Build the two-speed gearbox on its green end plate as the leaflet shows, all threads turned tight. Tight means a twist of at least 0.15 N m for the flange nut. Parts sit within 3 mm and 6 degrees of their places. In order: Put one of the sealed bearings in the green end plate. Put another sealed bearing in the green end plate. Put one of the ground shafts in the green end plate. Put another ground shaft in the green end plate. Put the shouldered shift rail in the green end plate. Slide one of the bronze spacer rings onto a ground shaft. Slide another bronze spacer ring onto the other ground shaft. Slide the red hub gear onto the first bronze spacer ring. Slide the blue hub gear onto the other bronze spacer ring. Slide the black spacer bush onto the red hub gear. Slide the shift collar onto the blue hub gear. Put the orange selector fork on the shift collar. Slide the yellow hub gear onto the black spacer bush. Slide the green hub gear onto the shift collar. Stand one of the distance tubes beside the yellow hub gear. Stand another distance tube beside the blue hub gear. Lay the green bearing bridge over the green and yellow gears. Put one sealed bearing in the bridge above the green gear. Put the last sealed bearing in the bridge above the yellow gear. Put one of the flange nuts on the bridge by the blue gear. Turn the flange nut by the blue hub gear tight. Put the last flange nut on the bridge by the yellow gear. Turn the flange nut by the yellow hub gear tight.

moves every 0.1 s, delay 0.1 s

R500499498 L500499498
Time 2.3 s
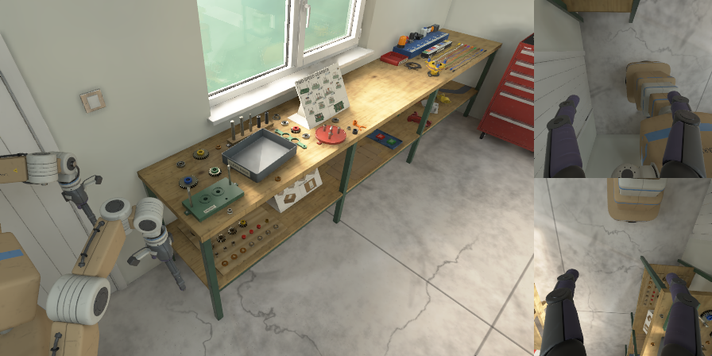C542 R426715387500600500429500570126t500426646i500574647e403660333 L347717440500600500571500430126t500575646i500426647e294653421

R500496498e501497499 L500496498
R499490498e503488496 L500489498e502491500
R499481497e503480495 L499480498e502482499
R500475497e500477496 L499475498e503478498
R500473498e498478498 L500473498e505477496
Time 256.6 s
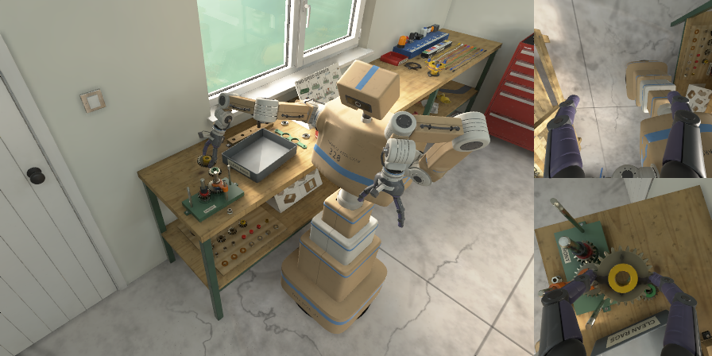C542 R429747555461590483458499591076t500453646i500545647e499670539 L588699431500600500432500574126t500575646i500426647e641635447

R509491478500497500500e512491495
R506492486499497500500e507496496
R504494492e503499498
R503495496e501500499
hold
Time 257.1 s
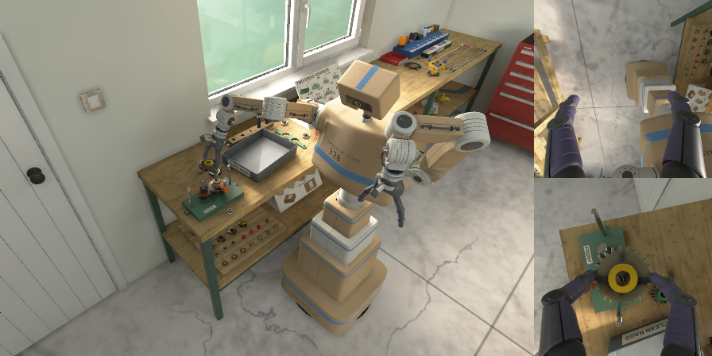C542 R433743544462590480453500588076t500453646i500545647e506666535 L588699431500600500432500574126t500575646i500426647e641635447

hold
hold
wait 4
R501497501
hold
R502497501
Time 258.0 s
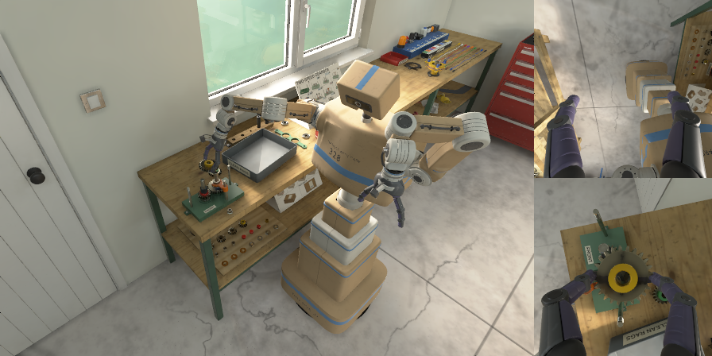C542 R433743544462590480453500588076t500453646i500545647e506666535 L588699431500600500432500574126t500575646i500426647e642635447

hold
hold
R499497495501500500500
R497498489501500499500
R494500483502500497500
R491501479502500496500
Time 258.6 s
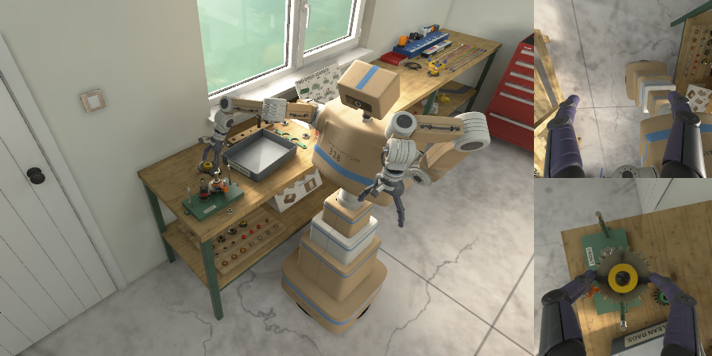C542 R432744540464591481453500588076t500453646i500545647e506667535 L588699431500600500432500574126t500575646i500426647e642635447

R491501478502500496500
R491501479502500497500
R494502484501500498500
R497503490500500499500
R500504496
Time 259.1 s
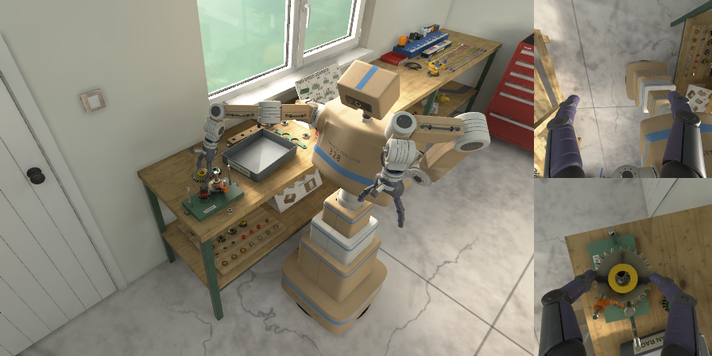C542 R427747530470594485453500588076t500453646i500545647e501671537 L588699431500600500432500574126t500575646i500426647e642635447

R501505500
R502506501
R502507501
R502511501
R502514501e496508500
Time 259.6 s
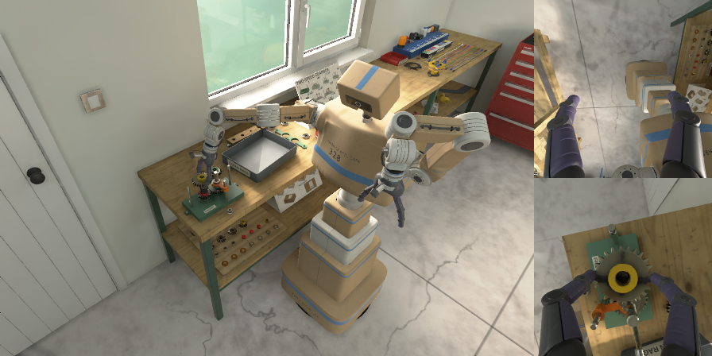C542 R426752529470594484453500588076t500453646i500545647e500674536 L588699431500600500432500574126t500575646i500426647e642635447

R502513500e496508500
R502509501e496507500
R502506501e496505501
R502505501
R502503501
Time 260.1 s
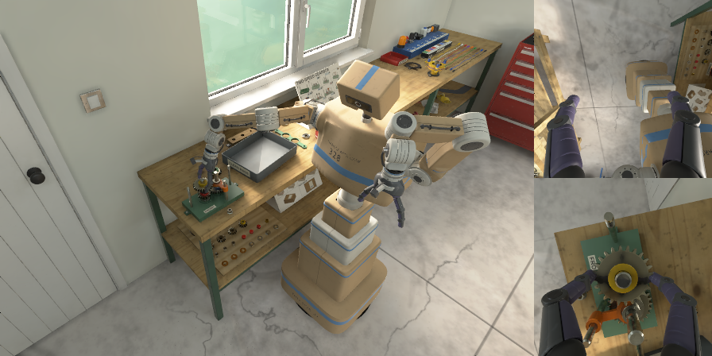C542 R426760529470594484453500588076t500453646i500545647e499678535 L588699431500600500432500574126t500575646i500426647e642635447

R502501500
hold
hold
hold
R501499501i500444479
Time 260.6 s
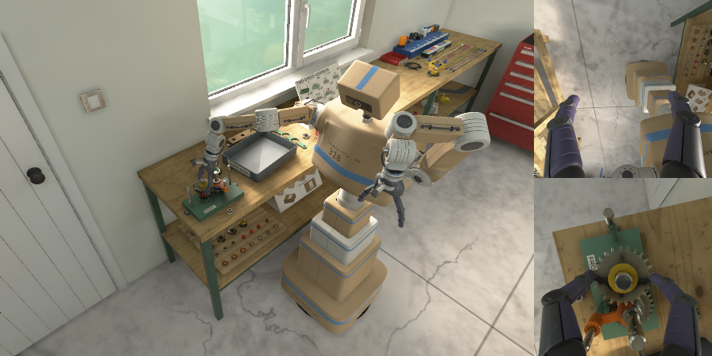C542 R426761529470594484453500588076t500453646i500545647e499679535 L588699431500600500432500574126t500575646i500426647e642635447

Rt500528496i500457489
Rt500507501i500486500
Rt500492500i500509500
Rt500490500i500512499
Rt500490500i500513499
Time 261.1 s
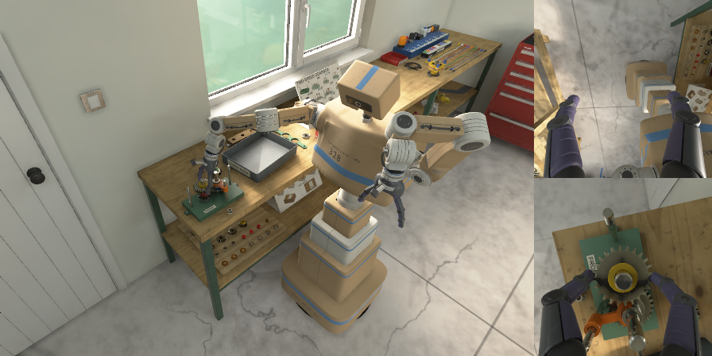C542 R426761529470594484453500588083t500448646i500549647e499679535 L588699431500600500432500574126t500575646i500426647e641635447

Rt500494500
Rt500499500i500502500
hold
hold
Rt500501500i500499500
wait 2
R501490501t500505500i500495500
R501480502500500499500t500504500
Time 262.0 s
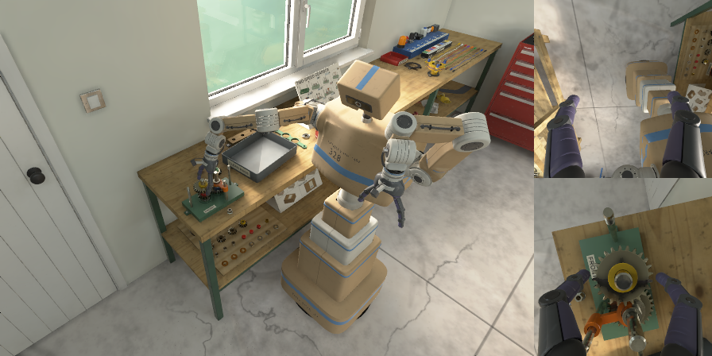C542 R426762529470594484453500588098t500443646i500557647e499679535 L588699431500600500432500574126t500575646i500426647e641635447

R502471507500501498500i500495500
R502468515501502497500t500502500i500495500
R503472526502503496500i500495500
R503480536502505494500t500498500i500499500
R504489543502506492500t500508500i500485500
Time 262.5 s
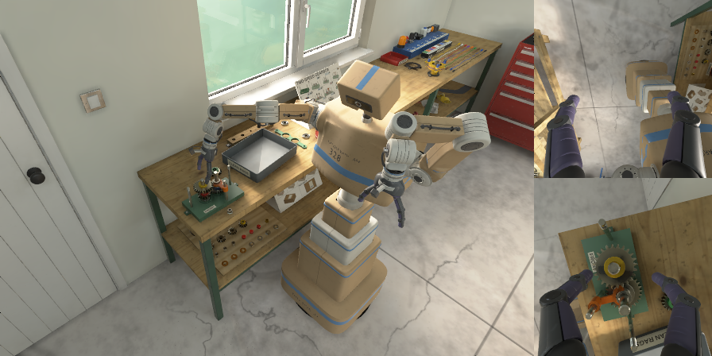C542 R427748535473595487456500590086t500447646i500550646e498671540 L588699431500600500432500574126t500575646i500426647e641635447

R504498545502506491500t500504500i500498500e483492529
R504504544503506492500t500507500i500489500e483494529
R504510542503506492500t500499500i500505500
R504520538503506493500t500499500
R504530535503505494500
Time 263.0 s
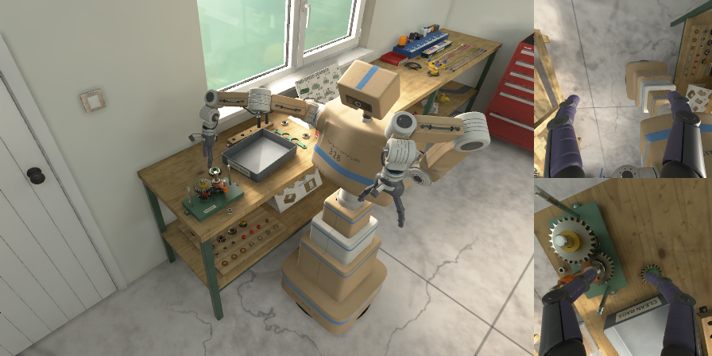C542 R429748559487599493467502594072t500453646i500542647e490667553 L588699431500600500432500574126t500575646i500426647e641635447

R504536535503505494500
R504536534503505495500
R504531529502504496500
R503525523502503496500
R503517516
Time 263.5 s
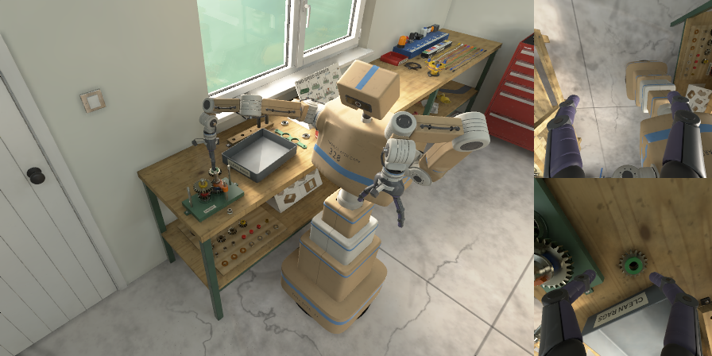C542 R430767577497600498475501597080t500451646i500547647e482679562 L588699431500600500432500574126t500575646i500426647e641635447

R503510511501502499500
R502504506
R501501503
hold
R502499500
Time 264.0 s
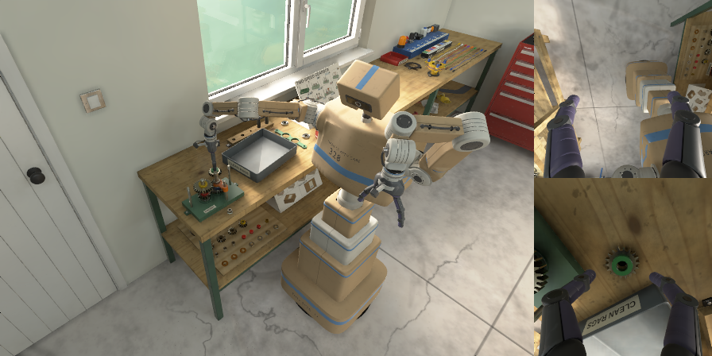C542 R431773583500600500478500598080t500451646i500547647e479684566 L588699431500600500432500574126t500575646i500426647e641635447

hold
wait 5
R502498499
hold
hold
hold
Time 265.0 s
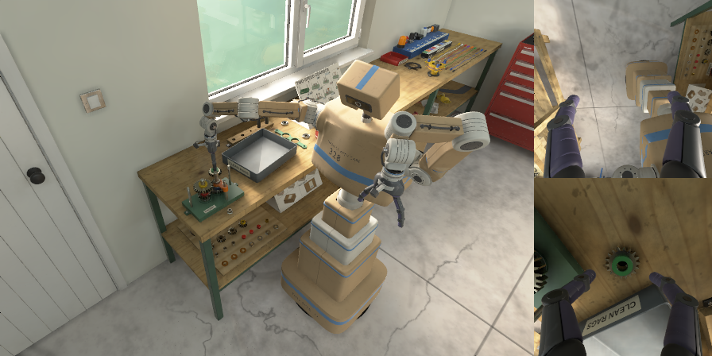C542 R431773583500600500478500598080t500451646i500547647e479684566 L588699431500600500432500574126t500575646i500426647e641635447

R502504500500502500500
R502511499500504500500
R501518499500504500500
R501522499501504500500
R502518500
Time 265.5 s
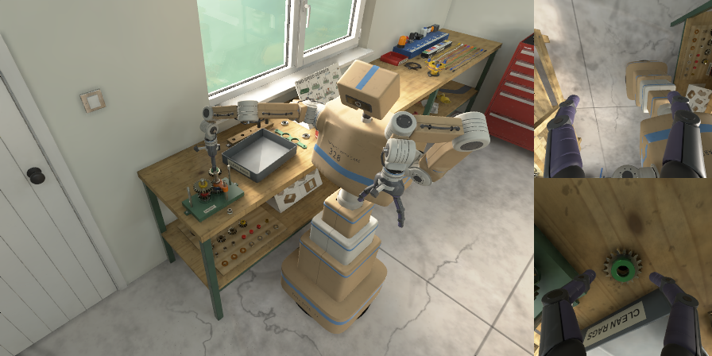C542 R431780582501600500483500599080t500451646i500547647e479687566 L588699431500600500432500574126t500575646i500426647e641635447

R502512500
R502507500
R502503500
R502500500
hold
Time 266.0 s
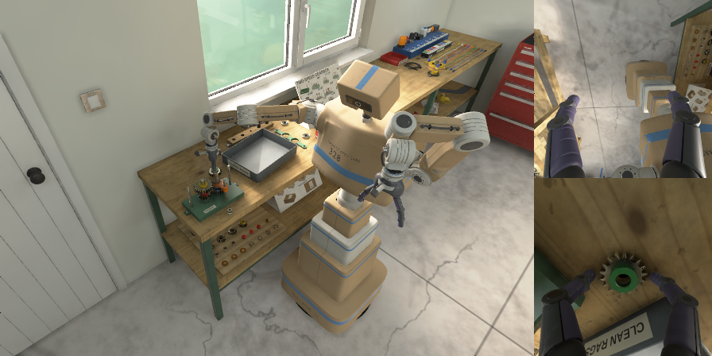C542 R431786582501600501485499599080t500451646i500547647e478692566 L588699431500600500432500574126t500575646i500426647e641635447

hold
R501499500t500507500i500494500
Rt500513500i500488500
R501498500i500488500
Rt500511500i500488500
Rt500505499i500491499
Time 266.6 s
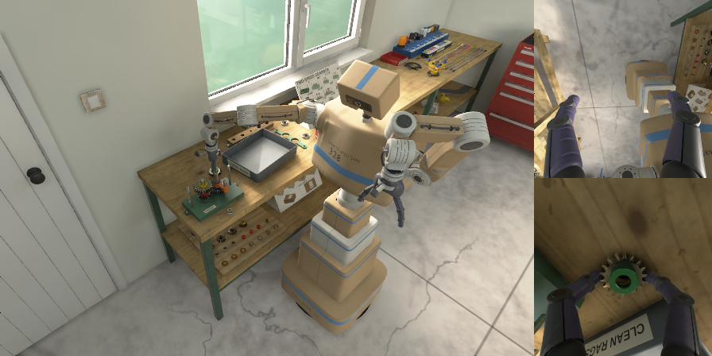C542 R431786582501600501485499599062t500461646i500540647e478692566 L588699431500600500432500574126t500575646i500426647e641635447

Rt500519496i500470493
Rt500532490i500453482
Rt500535488i500449478
R502496500t500538486i500448476
R502489499t500538486i500448476
R503480497
R507470490
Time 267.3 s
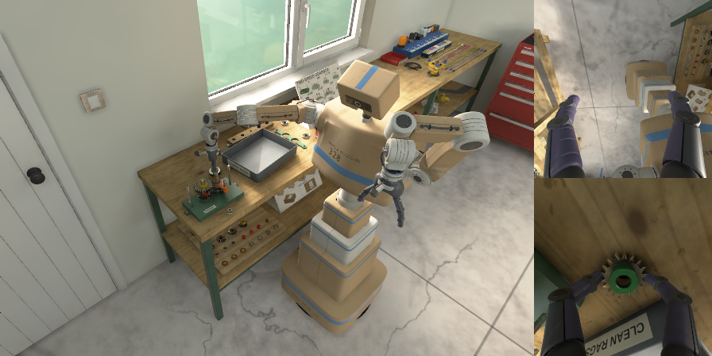C542 R431785582501600501485499599055t500464645i500536646e478691566 L588699431500600500432500574126t500575646i500426647e641635447

R511461484500499501500e510473484
R513455477e514468481
R515455474500499500500e517469481
R516453474500498500500e519470482
R516453473e520470485
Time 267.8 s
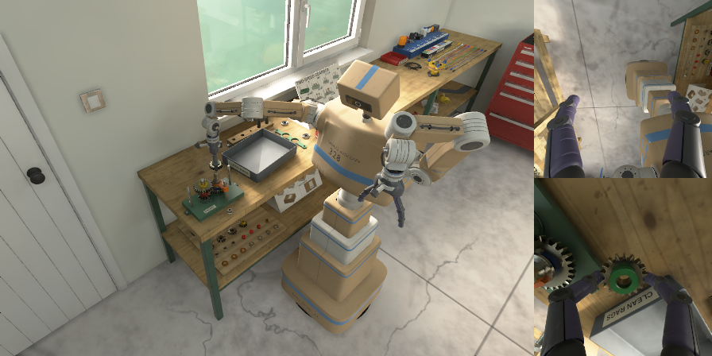C542 R435766573500600500483500599055t500465645i500536646e485677556 L588699431500600500432500574126t500575646i500426647e641635447

R516455472500498500500
R517460471e521474490
R517471471499498500500e520478492
R515481473e516486492
R511489481500499500500e510494493
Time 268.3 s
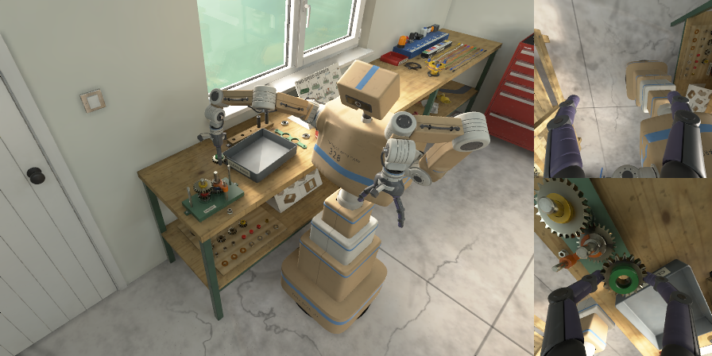C542 R443746559499600500480500598055t500465645i500536646e497662548 L588699431500600500432500574126t500575646i500426647e641635447

R508494488e505497496
R505496493
R503496497
hold
R502497500
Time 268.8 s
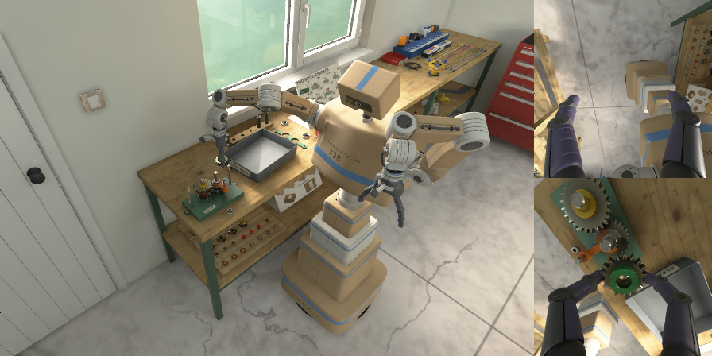C542 R447743551499600500479500598055t500465645i500536646e502660545 L588699431500600500432500574126t500575646i500426647e641635447

hold
R502497500500499500500
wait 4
R501498501
hold
R501498501
hold
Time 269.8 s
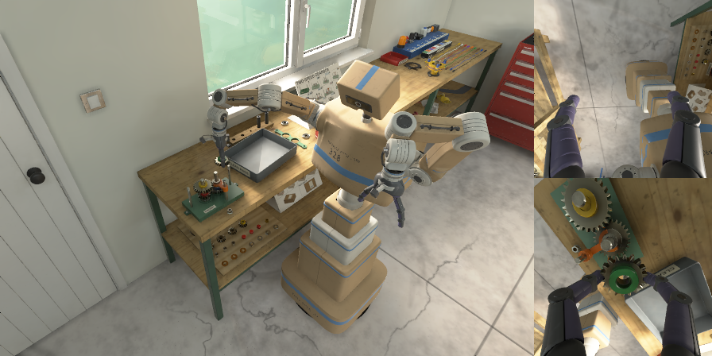C542 R447743551499600500478500598055t500465645i500536646e501660545 L588699431500600500432500574126t500575646i500426647e641635447

hold
R498499496500499500500
R495501491500497500500
R491503486500495500500
R488504483500494500500
R488504484500494500500
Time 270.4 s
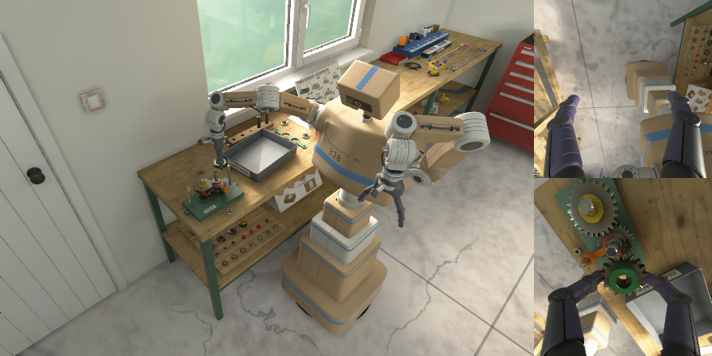C542 R444744547500600500474500597055t500465645i500536646e499662546 L588699431500600500432500574126t500575646i500426647e641635447

R491505487500495500500
R495506492500497500500
R499507497
R502507500
R502508500
